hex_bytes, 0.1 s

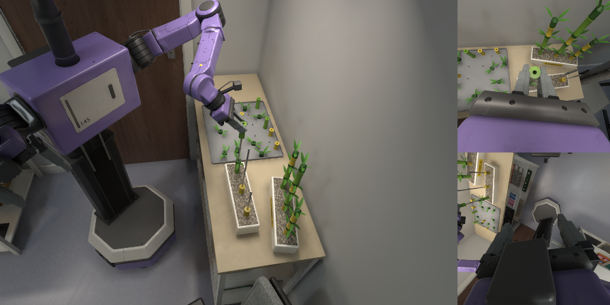R -340 488 306, 27 96 13, -69 28 -66, 94. L 89 681 676, 70 71 -7, -9 0 -100, 20. Base. Camera 1014, 5 77 63, 100 -6 0

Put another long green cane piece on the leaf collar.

8008008008008008000007DF7FD828800800800D8B800800800
